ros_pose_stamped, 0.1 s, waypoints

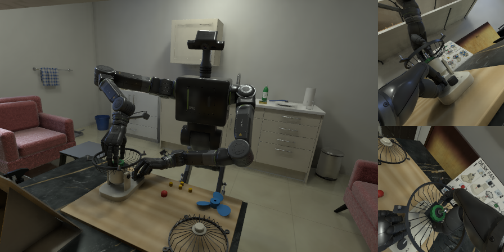R 483 -221 903, -1 0 -100, 98 21 -1, 53, tips 15 13 124, 23 81 126, 7 81 125, -10 40 66, -22 40 59. L 413 -185 794, 60 -43 -67, -54 39 -75, 0, tips 16 -49 121, 25 -51 126, 6 -51 125, -10 -43 56, -22 -42 51. Base. Camera 1086 239 1267, -92 -27 -28, -30 95 6
right_pose: {position: {x: 0.4828, y: -0.2207, z: 0.9027}, orientation: {x: -0.630, y: -0.777, z: 0.004, w: 0.001}}
right_gripper: {position: 0.0532}
right_thumb: {thumb_x: 0.0145, thumb_y: 0.0130, thumb_z: 0.1241}
right_index: {index_x: 0.0235, index_y: 0.0811, index_z: 0.1256}
right_middle: {middle_x: 0.0067, middle_y: 0.0812, middle_z: 0.1255}
right_ring: {ring_x: -0.0098, ring_y: 0.0405, ring_z: 0.0659}
right_little: {little_x: -0.0218, little_y: 0.0398, little_z: 0.0588}
left_pose: {position: {x: 0.4127, y: -0.1855, z: 0.7940}, orientation: {x: -0.415, y: 0.813, z: -0.363, w: 0.187}}
left_gripper: {position: 0.0000}
left_thumb: {thumb_x: 0.0155, thumb_y: -0.0490, thumb_z: 0.1214}
left_index: {index_x: 0.0249, index_y: -0.0511, index_z: 0.1259}
left_middle: {middle_x: 0.0062, middle_y: -0.0511, middle_z: 0.1252}
left_ring: {ring_x: -0.0097, ring_y: -0.0434, ring_z: 0.0563}
left_little: {little_x: -0.0218, little_y: -0.0420, little_z: 0.0513}
base: {forward: 0.0000, left: 0.0000, turn_left: 0.000}

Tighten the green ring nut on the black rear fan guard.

right_pose: {position: {x: 0.4850, y: -0.2203, z: 0.9032}, orientation: {x: -0.549, y: -0.836, z: -0.001, w: 0.004}}
right_gripper: {position: 0.0535}
right_thumb: {thumb_x: 0.0146, thumb_y: 0.0128, thumb_z: 0.1241}
right_index: {index_x: 0.0235, index_y: 0.0817, index_z: 0.1256}
right_middle: {middle_x: 0.0067, middle_y: 0.0811, middle_z: 0.1255}
right_ring: {ring_x: -0.0098, ring_y: 0.0405, ring_z: 0.0660}
right_little: {little_x: -0.0208, little_y: 0.0388, little_z: 0.0597}
left_pose: {position: {x: 0.4129, y: -0.1848, z: 0.7936}, orientation: {x: -0.416, y: 0.814, z: -0.361, w: 0.185}}
left_thumb: {thumb_x: 0.0161, thumb_y: -0.0542, thumb_z: 0.1195}
left_index: {index_x: 0.0219, index_y: -0.0439, index_z: 0.1227}
left_middle: {middle_x: 0.0058, middle_y: -0.0456, middle_z: 0.1221}
left_ring: {ring_x: -0.0099, ring_y: -0.0428, ring_z: 0.0566}
left_little: {little_x: -0.0214, little_y: -0.0420, little_z: 0.0515}
base: {forward: 0.0000, left: -0.0006, turn_left: 0.001}
